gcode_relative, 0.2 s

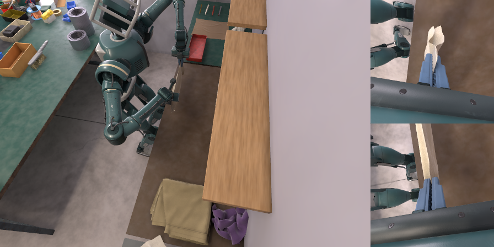R 331 -143 975, 0 59 -81, 100 0 0, 2. L 331 142 976, 0 -5 -100, 100 0 0, 2. Base. Camera 548 -892 1929, -9 52 -85, 98 18 0

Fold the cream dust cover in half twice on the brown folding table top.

T1 G91 G1 X0.1 Y0.4 Z0.4 A0.0 B0.0 C0.0 S3.6
T2 G91 G1 X0.0 Y0.0 Z0.0 A0.0 B0.0 C0.0 S3.7
